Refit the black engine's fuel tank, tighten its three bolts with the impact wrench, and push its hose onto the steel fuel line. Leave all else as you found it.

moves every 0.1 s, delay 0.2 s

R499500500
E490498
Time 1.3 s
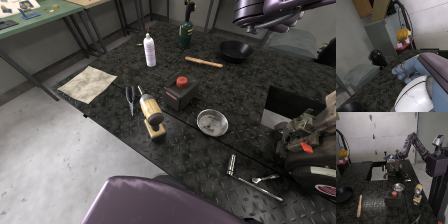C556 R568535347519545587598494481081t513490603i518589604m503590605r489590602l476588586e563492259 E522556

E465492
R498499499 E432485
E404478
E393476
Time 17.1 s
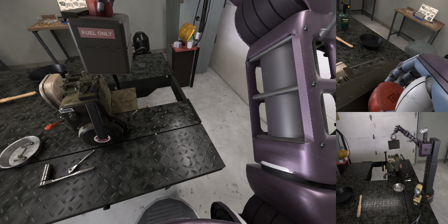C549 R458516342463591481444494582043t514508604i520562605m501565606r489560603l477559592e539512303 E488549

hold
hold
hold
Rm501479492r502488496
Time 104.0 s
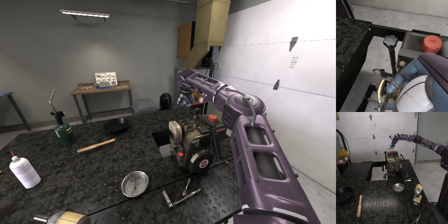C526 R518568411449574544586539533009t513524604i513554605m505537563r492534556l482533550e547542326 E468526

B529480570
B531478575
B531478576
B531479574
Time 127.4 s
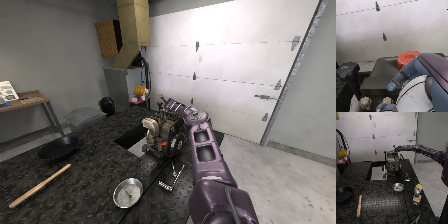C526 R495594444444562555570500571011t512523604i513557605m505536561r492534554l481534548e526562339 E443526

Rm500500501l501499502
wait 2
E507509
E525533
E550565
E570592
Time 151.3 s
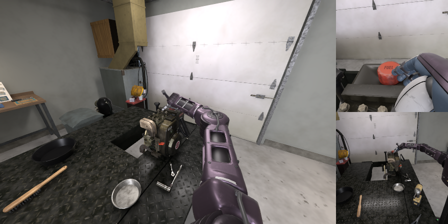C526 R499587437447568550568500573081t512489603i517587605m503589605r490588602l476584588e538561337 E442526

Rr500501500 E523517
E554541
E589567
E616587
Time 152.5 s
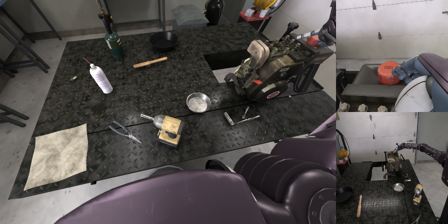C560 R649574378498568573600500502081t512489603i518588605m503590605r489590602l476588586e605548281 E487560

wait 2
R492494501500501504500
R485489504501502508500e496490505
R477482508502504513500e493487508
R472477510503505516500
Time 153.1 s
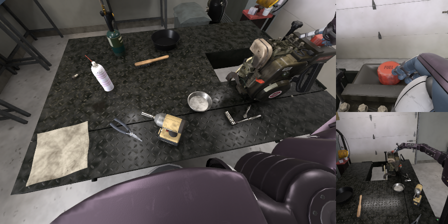C560 R650574377498568573600501501081t512489603i518588605m503590605r489590602l476588586e606547280 E488560

R468475511503505519500
R466475511503505520500
R466478510502506520500
R467482508501507520500
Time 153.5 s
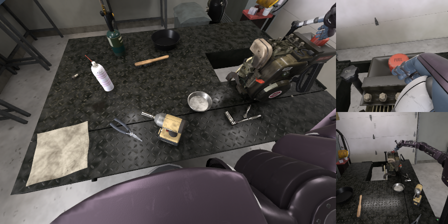C560 R639565382487564576597525495081t512489603i518588605m503590605r489590602l476588586e602541285 E488560

R468486507501508520500
R470489505501508520500
R471493503500508519500
R472496502499509519500
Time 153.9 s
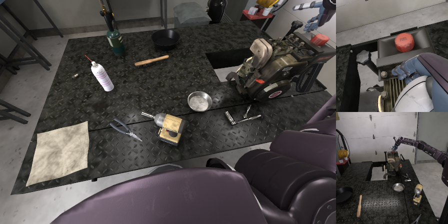C560 R626558385479558579586550487081t512489603i518588605m503590605r489590602l476588586e598537290 E488560

R473499501498509519500
R474502500498510519500
R474504498497510518500
R475506496497510518500
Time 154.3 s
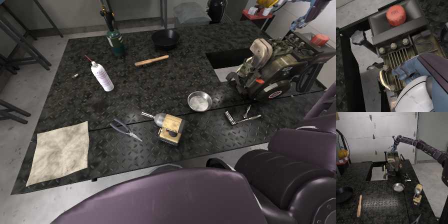C560 R617557386474553581571567478081t512489603i518588605m503590605r489590602l476588586e595536292 E488560

R475508495496511517500e498495501
R476510494496511517500e499492499
R477511493495512517500e499495499
R478512492495511517500
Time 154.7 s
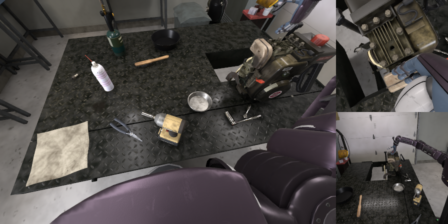C560 R608559386473550582549581467081t512489603i518588605m503590605r489590602l476588586e594535293 E488560

R479514492494512517500
R479516491493512516500e502502498
R479517490493512516500
R478517489493512516500
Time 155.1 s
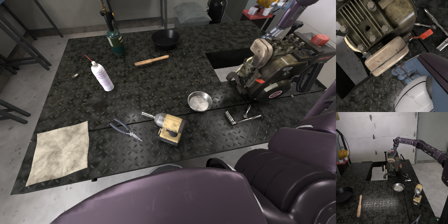C560 R600564384475550583523586455081t512489603i518588605m503590605r489590602l476588586e595534293 E488560

R479518488492512516500
R480518487492512515500
R481519486491513515500
R481520486491513514500
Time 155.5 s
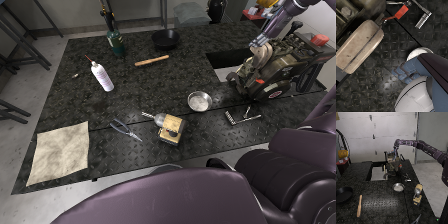C560 R592571380478553582497584445081t512489603i518588605m503590605r489590602l476588586e596536292 E488560

R481520486491513514500
R481521485491513514500
R482520484490513514500
R482521484489512513500
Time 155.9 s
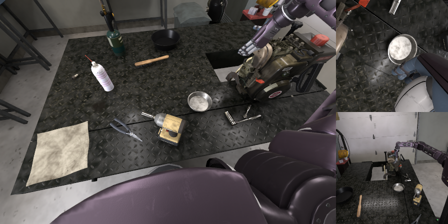C560 R585579375482559579471574439081t512489603i518588605m503590605r489590602l476588586e598539290 E488560

R482520484489512513500
R482521483489513513500
R483521482489513513500
R483521482488513512500
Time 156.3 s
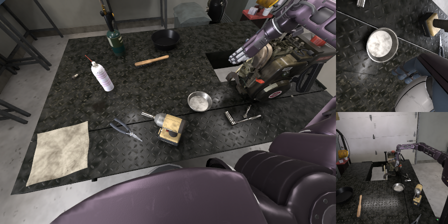C560 R578589368484567572446555437081t512489603i518588605m503590605r489590602l476588586e601544287 E488560

R484520482488512512500
R483521482488512512500
R483520481488512512500
R484520481487513512500
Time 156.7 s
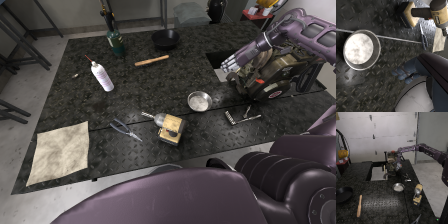C560 R572596362484574565430538440081t512489603i518588605m503590605r489590602l476588586e603546285 E488560

R485519481487512511500
R484519482487512511500
R484519481486512511500
R484518481486512511500
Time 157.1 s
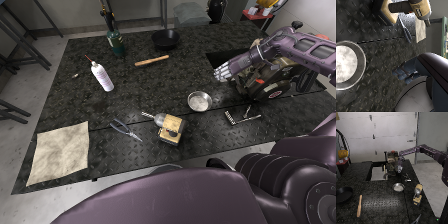C560 R566604355482582555416516448081t512489603i518588605m503590605r489590602l476588586e605550282 E488560

R485517481486512511500
R485517481486511511500
R485517481485511511500
R485517481485511510500
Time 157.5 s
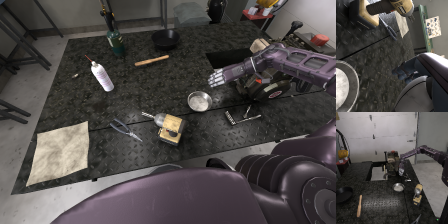C560 R560613347477588540407492464081t512489603i518588605m503590605r489590602l476588586e606553280 E488560

R485516482485511510500
R485515482485511510500
R486514481485511510500
R486513482485511510500
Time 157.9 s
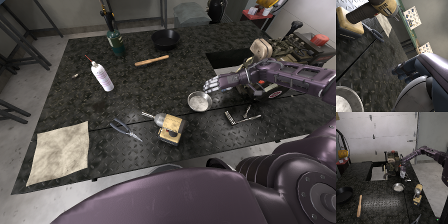C560 R555618340470591528405476479081t512489603i518588605m503590605r489590602l476588586e607555279 E488560

R486513482485510510500
R486512482484510510500
R486512482484510510500
R486511483484510510500
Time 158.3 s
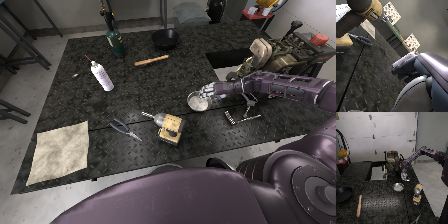C560 R549624333461591514408461499081t512489603i518588605m503590605r489590602l476588586e607557278 E488560

R486511484484509510500
R487510484484509510500
R487509484484509510500
R488508485485508509500
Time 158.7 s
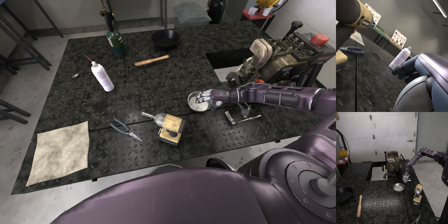C560 R543629325449586499416450523081t512489603i518588605m503590605r489590602l476588586e607561278 E488560

R491505490489505506500
R495502495495502503500
hold
hold
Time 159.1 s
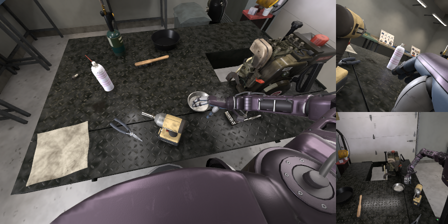C560 R540631321440579490424448539081t512489603i518588605m503590605r489590602l476588586e606562279 E488560

hold
hold
hold
R500500501
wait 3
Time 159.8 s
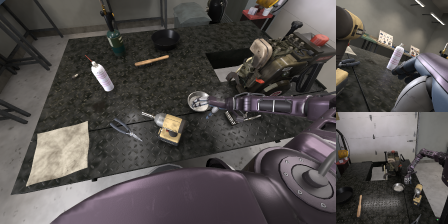C560 R539631321439579489425447539081t512489603i518588605m503590605r489590602l476588586e606563279 E488560

R495502494494504504500
R490505489488507507500
R487507485483508510500
R487506486483508510500
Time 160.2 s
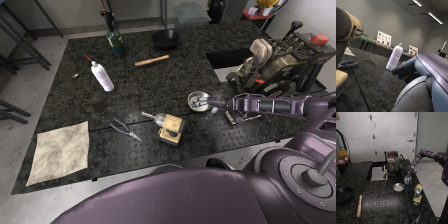C560 R539632319437576488428447544081t512489603i518588605m503590605r489590602l476588586e606563279 E488560

R487505487483508510500
R487504487483508510500
R487504487483507511500
R487503488483507511500
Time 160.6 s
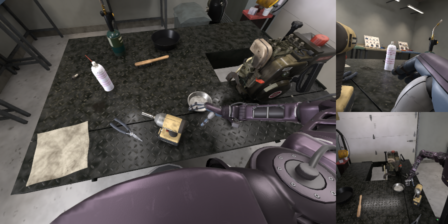C560 R534634314425563479440450563081t512489603i518588605m503590605r489590602l476588586e605566279 E488560

R487503489483507510500
R487502488483507510500
R487502488483506511500
R488501489483506511500
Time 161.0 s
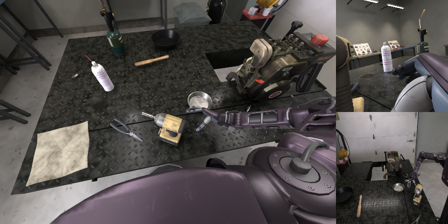C560 R529635309415546474454459579081t512489603i518588605m503590605r489590602l476588586e604570280 E488560

R488500490483506511500
R488500490483506511500
R488500490483506511500
R487500490484506510500
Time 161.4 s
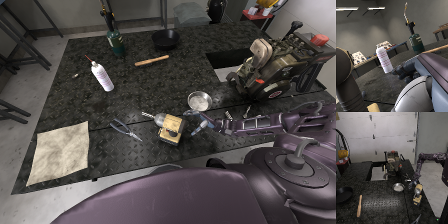C560 R524634305408527473466473590081t512489603i518588605m503590605r489590602l476588586e602575281 E488560

R489499492487505508500e495508503
R492499494490504506500
R496500497494502504500
hold
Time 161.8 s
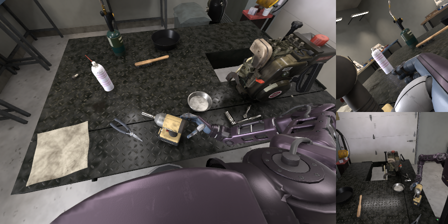C560 R520634302403510476475488596081t512489603i518588605m503590605r489590602l476588586e601579281 E488560

hold
hold
R488500497
R476501495
R467502493501500500500
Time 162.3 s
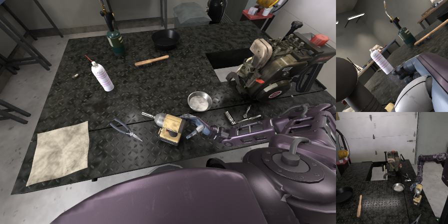C560 R519634302403507477476491597081t512489603i518588605m503590605r489590602l476588586e600580282 E488560

R466503494
R468503493
R470502494
R473502493
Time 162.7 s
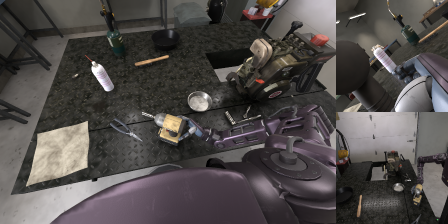C560 R509634299403507477476490597081t512489603i518588605m503590605r489590602l476588586e596584284 E488560

R474502494e487511507
R477502494
R479501496
R487501497
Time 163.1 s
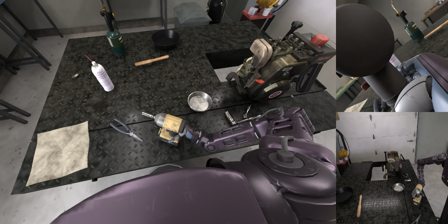C560 R497636297403507477476490597081t512489603i518588605m503590605r489590602l476588586e590591287 E488560

hold
hold
Rt500501500
hold
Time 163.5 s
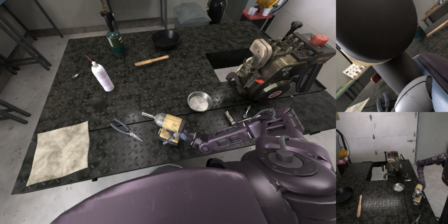C560 R493636296403507477477489597081t512489603i518588605m503590605r489590602l476588586e588593287 E488560

R498500500i501500500m500487500r500489501l501490505
Rm500476500r500479502l499487506
Rm500481502r499476501l496478507
Rm500477495r499476498l497478505
Ri500501499m501478493r500477495l501479502
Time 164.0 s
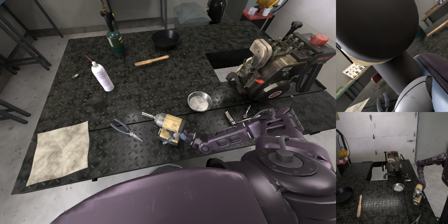C560 R493636296403507477477489597077t513490603i518586605m503572606r489575604l476577591e588593287 E488560

Rm501479491r502479493l506480499
Rm501482488r503480490l508481496
Ri500504499m501483487r503482488l508482494
Rm501485485r502484486l506485493
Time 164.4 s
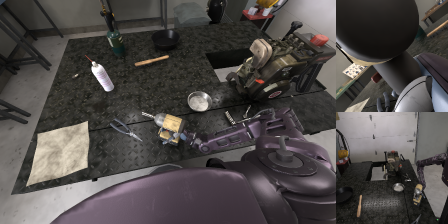C560 R493636296403507477477489597063t513490603i518584606m504546598r490545598l477549594e588593287 E488560

Ri500503498m500488484r502486485l505487492
Ri500500499m500490484r502488484l506487489
Rm500495487r501493486l505487488
Ri500503499m500496486r500497489l504489488
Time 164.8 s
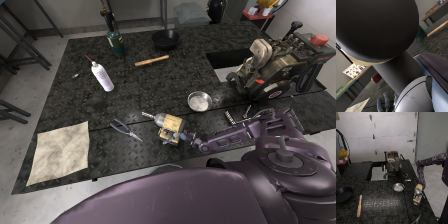C560 R493636296403507477476489597056t513489603i518587605m505529581r492527582l483533587e588593287 E488560

Rm500498486r500500492l503491489
Rm499499487r500501492l503493490
hold
R501499499498500498500i500501499r499502493l503501496
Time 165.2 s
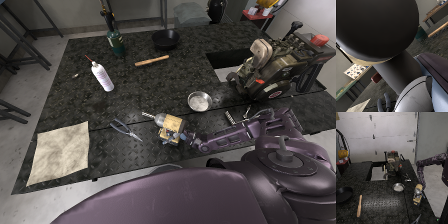C560 R493636296403506477476488596053t513489603i518586605m505523567r493520568l485524578e588593287 E488560

Rr499502492l503503497
R501498500r499501492l503503497
R501497500499500498500i500503499r499501491l503501495
R501494500l503500495
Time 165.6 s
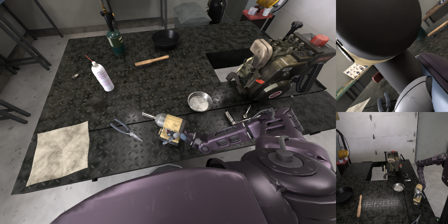C560 R493636296403506477476490597052t513489603i518584606m504523564r493522564l485526574e588593287 E488560

R501486500t500501500
R500476500500499498500
R506471503502498496500
R517470508504495493500
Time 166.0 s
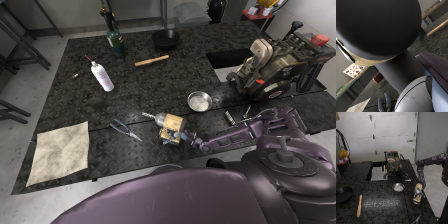C560 R494632295403506476476491597052t513490603i518586605m504523563r492522563l485526571e590590286 E488560

R530476515507492490500
R541484521509489487500
R546490525510488485500
R547491526510488484500
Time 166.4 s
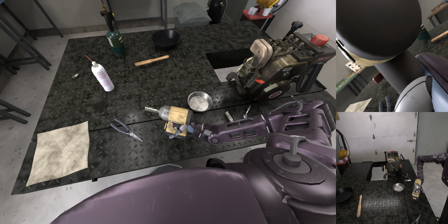C560 R502624299406515470468488594052t513490603i518586605m504523563r492522563l485526571e597581285 E488560

R544489527511488484500
R541488527511488483500e511474489
R538486527511488483500e509480489
R536484528511488482500e507485490
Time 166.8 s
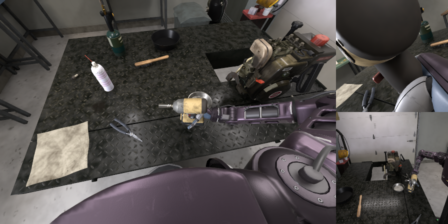C560 R519622309416537459451484586052t513490603i518586605m504523563r492522563l485526571e604566281 E488560

R534482529511489482500e504486495
R531481529511490481500e502487499
R528479529510490481500e499488503
R525477529510491481500
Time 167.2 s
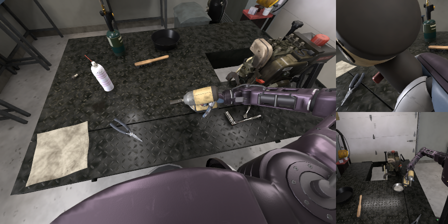C560 R535617321435561454434486574052t513490603i518586605m504523563r492522563l485526571e607558278 E488560

R522475530510491481500
R519474530510491481500
R516473531510492480500
R514472531510493480500
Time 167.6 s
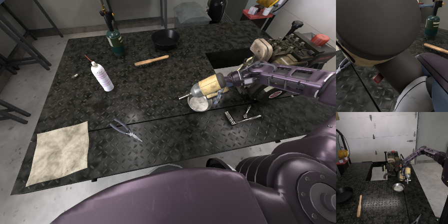C560 R544610332457579456424495564052t513490603i518586605m504523563r492522563l485526571e605553281 E488560

R512471531509493479500
R509471530508493479500
R507471530508494479500i500501499l504500497
R505472529507495479500
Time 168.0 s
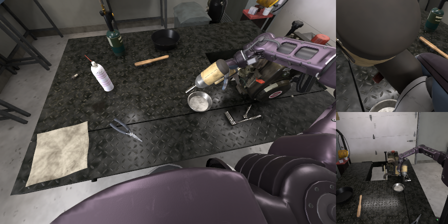C560 R550603342480590461419507558052t513490603i518586605m504523564r492522563l485526571e602549286 E488560

R504474528506495478500l504501496
R504475527504495478500i500503499e471476525
R503478526503496479500e468476525
R503481525501497479500l504501496e465478523
